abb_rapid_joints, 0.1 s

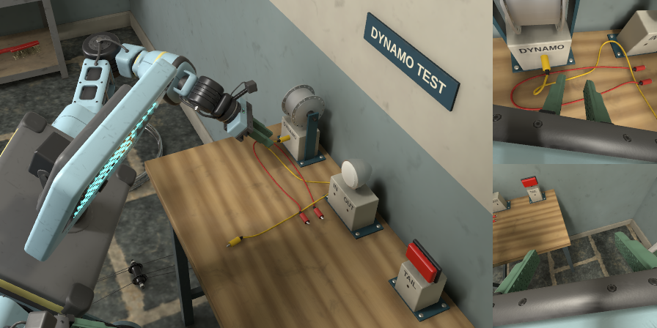R joints 62 99 43 130 -66 85 28, 352 -327 368, 79 24 -56, 37 -92 12, 110. L joints 87 105 -48 130 -115 50 50, 491 478 104, 74 9 -67, 13 -99 0, 28. Torso joints 246. Base. Camera 551 -675 1067, -7 73 -67, 99 10 0
T_ROB_R: MoveAbsJ [62.0,98.6,43.1,130.4,-65.9,84.9,28.4], vmax, fine, tool0;
T_ROB_R: g_MoveTo 110.0;
T_ROB_L: MoveAbsJ [86.7,105.3,-47.9,130.2,-114.9,49.5,49.8], vmax, fine, tool0;
T_ROB_L: g_MoveTo 27.6;
Set_torso [245.6];
Set_base [0.0,0.0,0.0];

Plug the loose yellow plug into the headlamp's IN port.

T_ROB_L: MoveAbsJ [85.7,106.9,-48.1,128.0,-99.0,39.2,26.0], vmax, fine, tool0;
Set_base [0.1,0.0,0.0];
